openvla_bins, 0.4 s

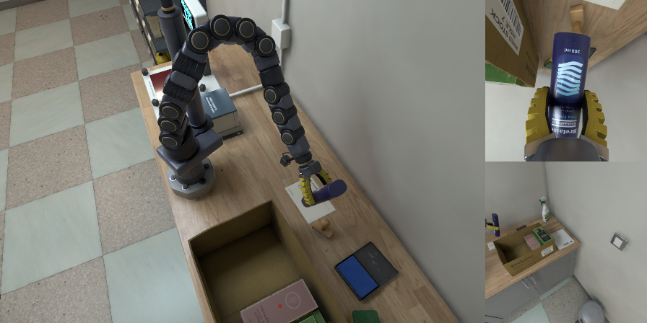R 204 84 786, 44 88 16, 84 -47 27, 47. Camera 1817, -5 -56 -83

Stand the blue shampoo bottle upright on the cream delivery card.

139 101 169 84 143 96 107
